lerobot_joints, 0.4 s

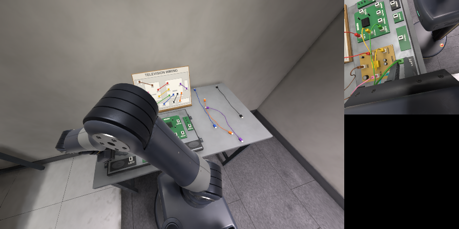R joints -63 38 84 -16 85 157, 285 306 165, 5 -51 -86, -100 -4 -3, 15. Torso joints 502. Base. Head -15 51. Camera 14 136 722, 61 -16 -78, -26 -97 0
{"j1.pos": -63.0, "j2.pos": 38.2, "j3.pos": 84.1, "j4.pos": -16.1, "j5.pos": 84.7, "j6.pos": 156.6, "grip.pos": 13, "t1.pos": 502.3, "forward.pos": 0.0, "left.pos": 0.0, "turn_left.pos": 0.0, "pan.pos": -15.0, "tilt.pos": 50.9}

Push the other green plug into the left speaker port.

{"j1.pos": -63.4, "j2.pos": 48.0, "j3.pos": 80.6, "j4.pos": -15.0, "j5.pos": 84.1, "j6.pos": 159.3, "grip.pos": 0, "t1.pos": 502.4, "forward.pos": 0.0, "left.pos": 0.0, "turn_left.pos": 0.0, "pan.pos": -14.9, "tilt.pos": 50.9}
